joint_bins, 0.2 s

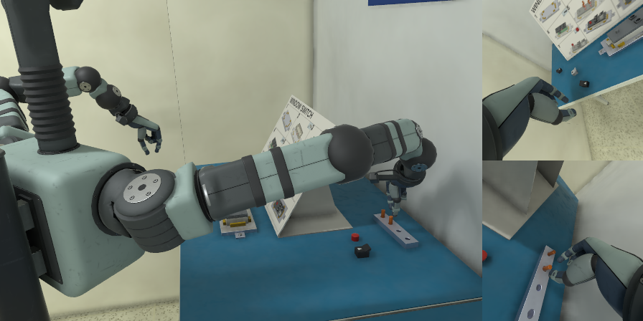R joints 114 51 48 57 37 -35 -94, 616 -419 56, 0 0 -100, 87 49 1, 11, tips 13 23 105, 13 56 105, 5 37 62, -8 34 55. L joints 147 64 53 123 60 -5 -51, 461 254 149, 0 0 -100, -94 35 0, 8, tips 13 -25 105, 13 -54 106, 5 -36 62, -8 -34 55. Torso joints 663. Base. Camera -273 -647 517, 74 57 -35, 59 -80 -6

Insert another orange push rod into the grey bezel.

122 129 129 130 122 131 129 33 128 128 128 128 128 128 128 128 128 128 128 128 128 128 128 128 128 128 128 26 128 128 128 128 128 128 128 128 128 128 128 128 128 128 128 128
